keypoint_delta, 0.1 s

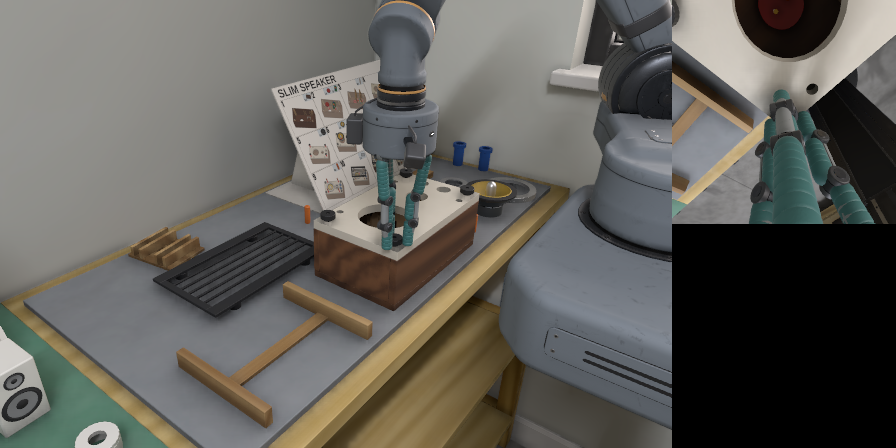R 88 390 705, 1 100 0, 66 0 75, 23. Base. Camera 524, 0 47 89, 100 0 0

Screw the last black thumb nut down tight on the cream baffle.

R500500501492500519508500481 B500500500
